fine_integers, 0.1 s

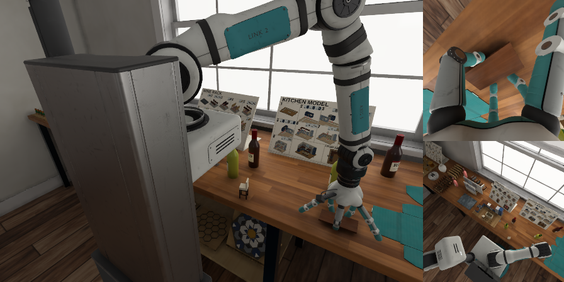R 411 -341 16, 0 0 -100, 100 2 0, 61, tips 0 -39 146, 111 -36 131, 22 31 146, -23 31 146, -111 -36 131. Base. Camera -280 -352 614, 71 54 -45, 58 -81 -6
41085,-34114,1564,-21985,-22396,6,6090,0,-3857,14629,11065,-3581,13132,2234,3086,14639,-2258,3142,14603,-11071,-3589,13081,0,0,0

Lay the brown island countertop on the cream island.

41093,-34104,1618,-21983,-22396,6,4517,0,-3412,14557,10698,-3480,13492,2066,2835,14577,-2091,2870,14547,-10522,-3441,13531,-4,-1,0
